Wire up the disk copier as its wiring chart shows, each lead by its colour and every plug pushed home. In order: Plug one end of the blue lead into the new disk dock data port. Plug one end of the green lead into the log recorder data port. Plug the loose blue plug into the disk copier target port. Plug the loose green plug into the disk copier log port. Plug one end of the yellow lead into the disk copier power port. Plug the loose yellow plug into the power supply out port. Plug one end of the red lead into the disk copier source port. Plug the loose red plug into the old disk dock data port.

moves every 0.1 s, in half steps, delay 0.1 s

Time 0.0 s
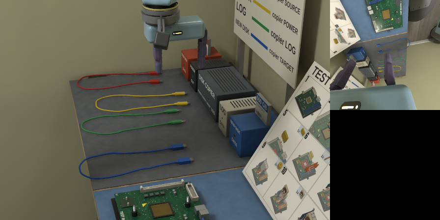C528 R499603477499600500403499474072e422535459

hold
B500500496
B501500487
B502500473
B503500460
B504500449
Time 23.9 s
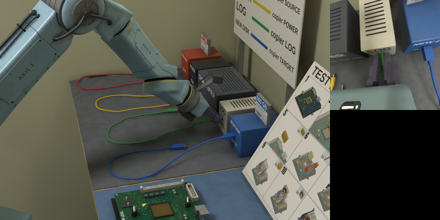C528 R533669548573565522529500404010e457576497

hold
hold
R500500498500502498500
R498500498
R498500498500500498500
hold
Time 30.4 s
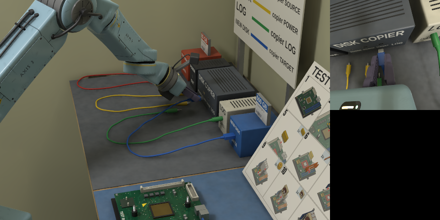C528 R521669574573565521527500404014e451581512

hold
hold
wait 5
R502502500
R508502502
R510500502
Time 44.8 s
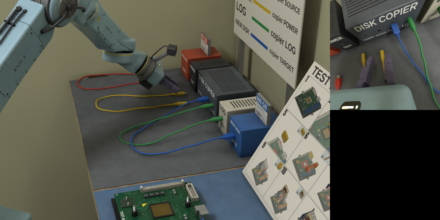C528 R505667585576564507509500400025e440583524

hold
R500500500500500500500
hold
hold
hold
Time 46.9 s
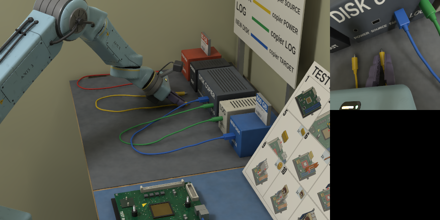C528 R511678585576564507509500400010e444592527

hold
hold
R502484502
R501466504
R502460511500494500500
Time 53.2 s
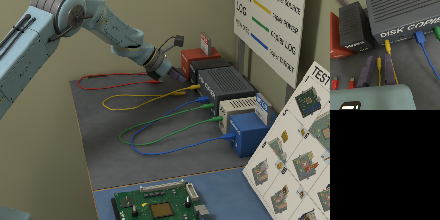C528 R510665597576564513517500401024e442589527

R470518518500512500500
R484508507
R495502503
hold
hold
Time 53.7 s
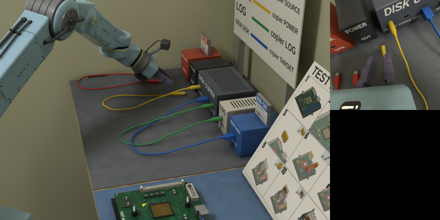C528 R502669601576564506508500400024e437593533

hold
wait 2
R516512499
R533526501
R535534499
R524534501500498500500
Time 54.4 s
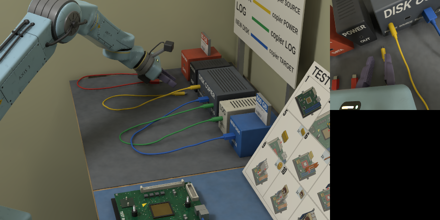C528 R506671601576564506508500400024e439596534

R514530501
R506526501e512518502
R500516500
hold
hold
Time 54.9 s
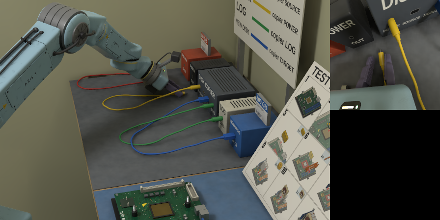C528 R509678601576564507509500400024e443602535

hold
R500502500500500500475
hold
hold
hold
hold
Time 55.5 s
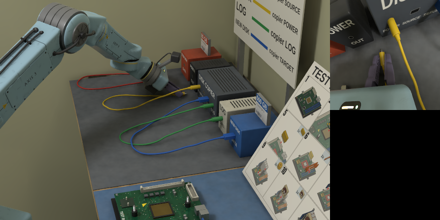C528 R509678601576564507509500400011e443602535

hold
hold
hold
R502480502
R500460510498498500500
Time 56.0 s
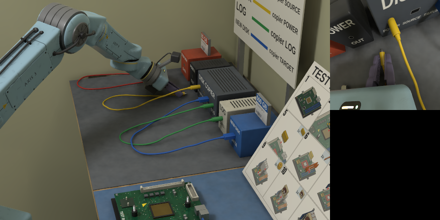C528 R509677602576564507509500400010e443601534

R499456526500488500500
R500468541500476500500
R508482540500476500500
R511492533500480500500
R508498520500488500500
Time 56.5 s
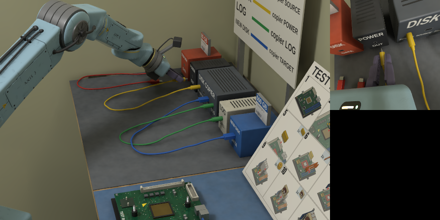C528 R510670610574564518523500403010e443600533

R505498507
hold
R500502500
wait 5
R502500500
R507498504
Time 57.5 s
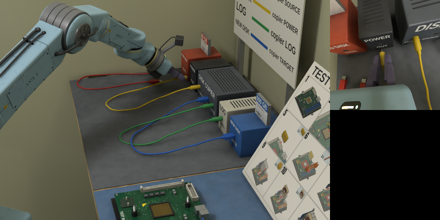C528 R511670611574564521527500404010e444601533

R509498504502500502500
R509498504
R510500502
R509500504
R510500502
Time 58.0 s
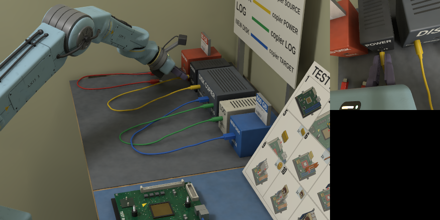C528 R513669612573565521527501404010e445603533

R510500502
R512502502
R514502501500500498500
R518502502
R520502502
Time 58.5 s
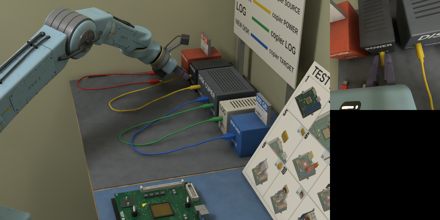C528 R515669613573565521527501404010e446605534

R524504503
R524504501
R526504501
R530504502
R502502498500500498500
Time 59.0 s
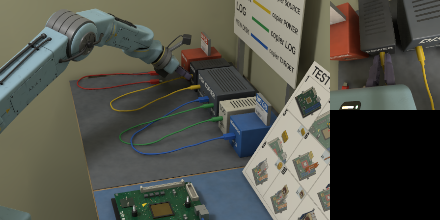C528 R516669613573565521527501404010e447606534

hold
hold
hold
hold
hold
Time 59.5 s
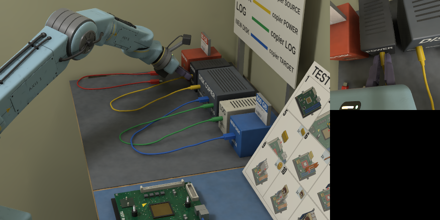C528 R516669613573565522528501404010e447605534

R503502496
R501502496
R499502496
hold
hold
R500500500500500500500
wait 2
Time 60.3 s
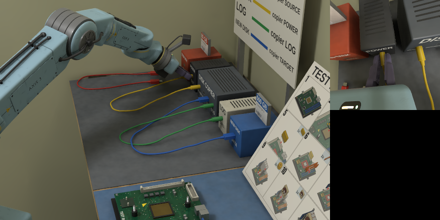C528 R516669613573565522528501404010e447605534

hold
R500500500500500500510
hold
hold
hold
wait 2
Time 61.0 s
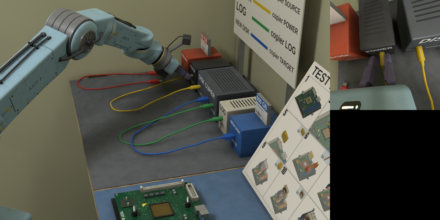C528 R516669613573565522528501404020e447605533

R493480494500502500500
R479460492500502500509
R453454500500508500500
R429466516498514500500
R410484528498518500500
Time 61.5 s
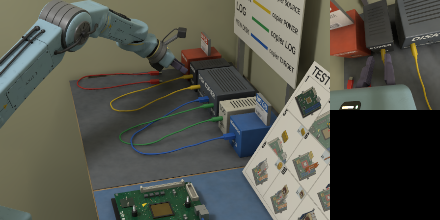C528 R511663612574565520525501403029e443599533

R407502534498520500500
R411524534498522500500
R422538531498520500500
R444536521500516500500
R469528512500510500500
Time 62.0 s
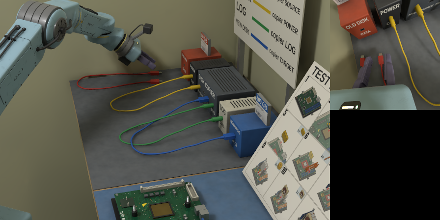C528 R487665620576565505507499400029e427604544

R485516505
R496506501500502500500
hold
hold
hold
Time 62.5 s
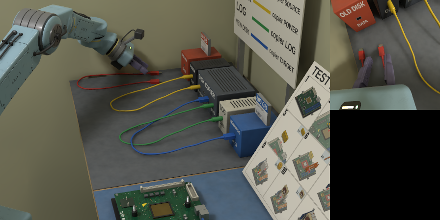C528 R483669622576565501502500400029e424608547

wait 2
R516512501
R532524503500498498500
R534532503
R524532503
R514532503
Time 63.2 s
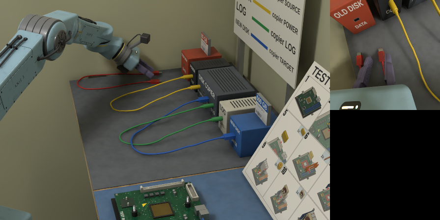C528 R489674622577564502503500400029e427615548

R506528501e512520501
R500514500
R500504500
hold
R500502500500500500471
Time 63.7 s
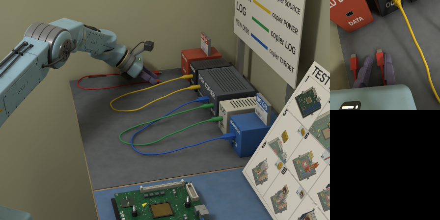C528 R490678622577564502503500400029e429617548

hold
hold
hold
hold
hold
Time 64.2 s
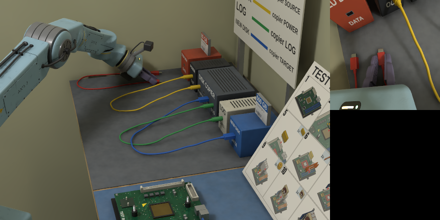C528 R490678623577564502503500400015e429617548

hold
hold
R500478498
R503452496
R512428482500496500500
R525428460500494500500
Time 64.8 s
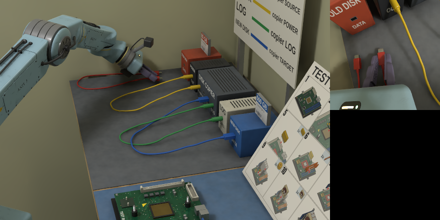C528 R490674622577564502503500400014e429614547

R542450435500490500500
R552480419500486500500
R556498410500484502500
R554500407500484502500e541434431
R555502405500484500500e539444433
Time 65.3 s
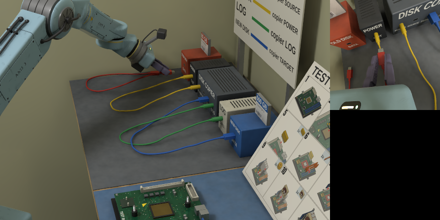C528 R501663605576564511514500401014e436592533

R556504410500484500500
R550510429500486500500
R546520448500490502500
R536528475
R526528491500498500500
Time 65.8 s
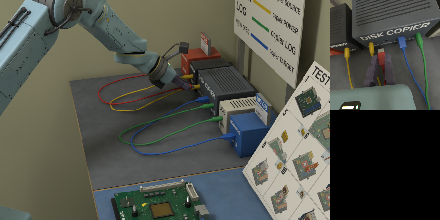C528 R515665584574564521527500404014e445582519

R512518501
hold
hold
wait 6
R502500502
R505498503
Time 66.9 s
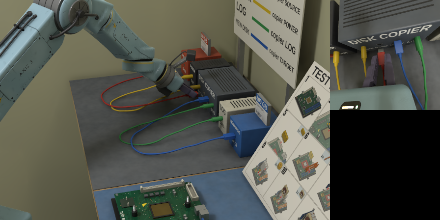C528 R518669583574564521528500404014e447584519

R509498504
R511500504
R509500504
R510500502
R510500502
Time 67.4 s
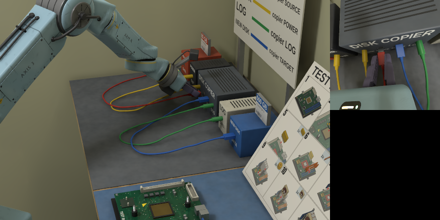C528 R521669584574564521528500404014e448586519

R510500502
R512502502
R516502503500500498500
R520502504
R522502503
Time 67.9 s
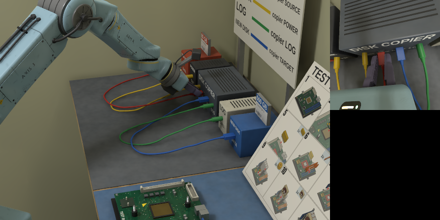C528 R522669585574564521528500404014e449587520

R524504503
R522504503
R528504504
R504502501500500500500
hold
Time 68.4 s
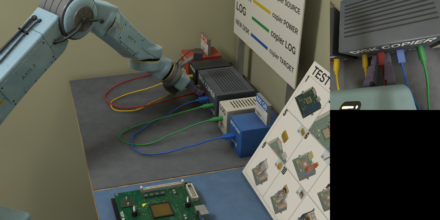C528 R523669585573565521528500404014e450588520

hold
hold
hold
hold
R500502498500500498500
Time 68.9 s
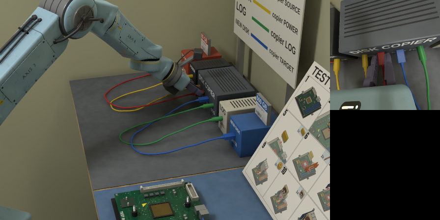C528 R523669585574564521528500404014e449587520

R498502498
R496502497
hold
hold
R500500500500500500500
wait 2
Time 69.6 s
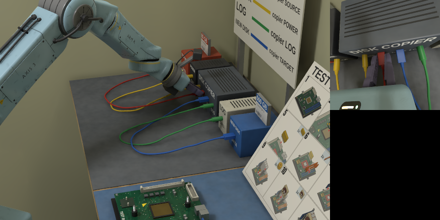C528 R523669585574563522528500404014e449587520

hold
R500500500500500500510
R500500500500500500509
hold
hold
hold
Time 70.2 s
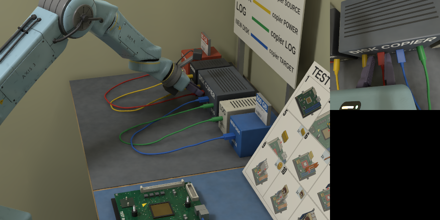C528 R523669585574563522528500404024e449587520

hold
R491482496
R482462496500500500508
R466456517500496498500
R456466546501492496500
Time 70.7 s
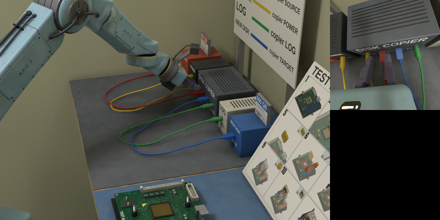C528 R520664584574563522528500404030e447584519

R446480570501490496500
R444490580503488495500
R445500586503488495500
R445500587504488493500
R445500586504486493500e478530538
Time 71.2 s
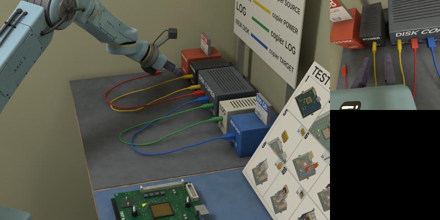C528 R506660604574559531538500407032e439585526

R443498586502486492500e478532536
R445504587501488494500
R445512585503488495500
R451526576504486493500
R458536563504488493500
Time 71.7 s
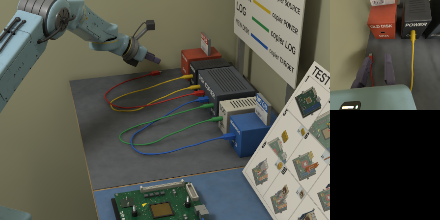C528 R491662627574554541549500413032e432594537

R470536545503490495500
R482526527
R494514511500496498500
R497504504500498500500
hold
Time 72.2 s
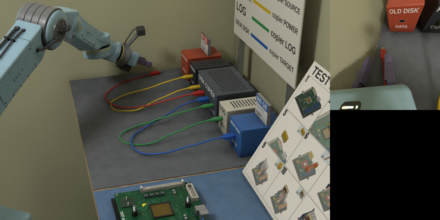C528 R485669636573550547554499416032e428603543

hold
hold
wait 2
R512512509
R525526516
R527536516500502498500
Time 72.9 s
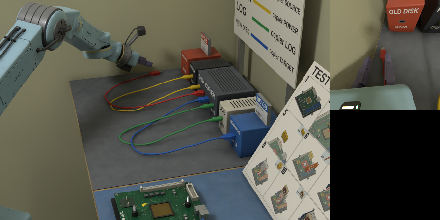C528 R486669636573551547554500416032e429605544

R518532514
R508530510
R505526503
R500514500
hold
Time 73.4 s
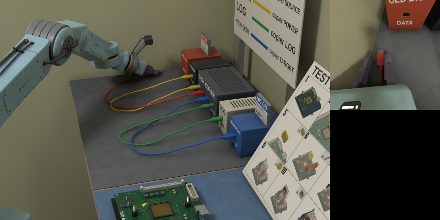C528 R491678639573550546553500415032e431615547

R500502500
R500502500500500500468
hold
hold
hold
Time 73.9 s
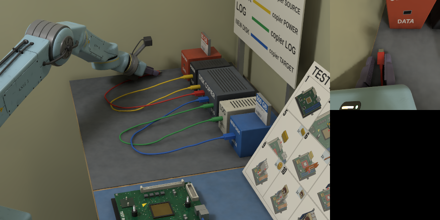C528 R490678639573550547554500416019e431615547

hold
hold
hold
hold
R505482497
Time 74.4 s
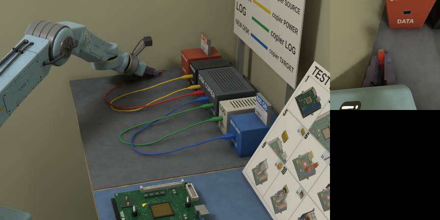C528 R490678639573550546553500415014e431615547

R512464492500502500500
R522458484500514500500
R531470478500526498500
R542480474501534496500
R547486473503534496500
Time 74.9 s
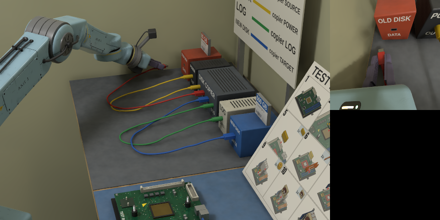C528 R496671635579549536542500409014e431613546

R543494482502524498500
R534498493
R521500498500504500500
hold
hold
